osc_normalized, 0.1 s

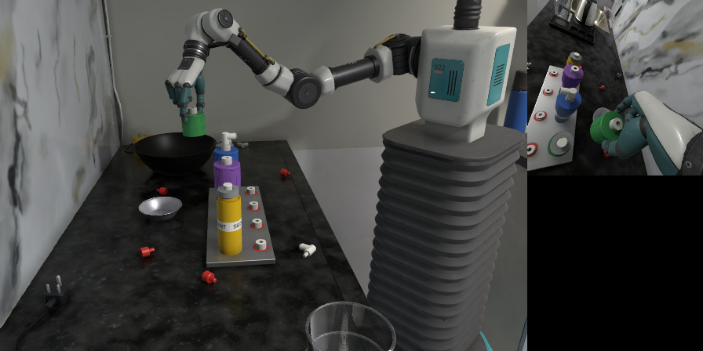R 646 -376 240, -1 3 -100, 92 39 0, 34, tips 15 13 124, 15 79 125, 7 45 63, -10 43 56, -22 42 51. Base. Camera 1249 512 503, -64 -67 -37, -72 69 0

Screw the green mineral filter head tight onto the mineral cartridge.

[0.001, 0.004, 0.001, -0.009, 0.005, 0.000, 0.60, 0.000, 0.000, 0.000, 0.000, 0.000, 0.000, 0.000, 0.000, 0.000, 0.000, 0.000, 0.000, 0.000, 0.000, 0.000, -0.122, 0.006, -0.029]
